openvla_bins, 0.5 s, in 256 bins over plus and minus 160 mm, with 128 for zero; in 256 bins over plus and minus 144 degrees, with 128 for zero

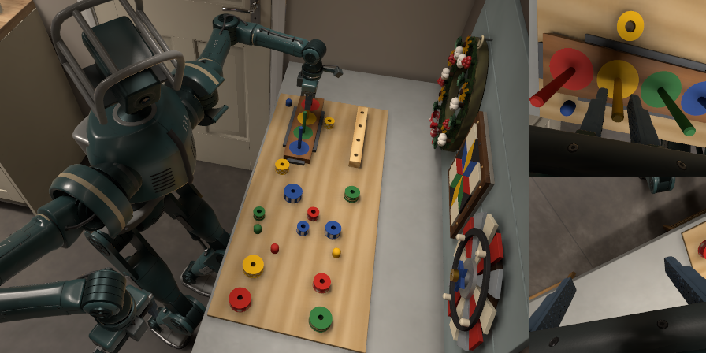R -260 320 873, 0 63 78, 47 -68 56, 110. L 151 -252 1514, -1 63 78, -23 76 -61, 26. Base. Camera 1121, 0 -63 -78

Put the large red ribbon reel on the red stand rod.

128 128 128 128 128 128 255 128 118 115 128 128 128 60 128 128 128
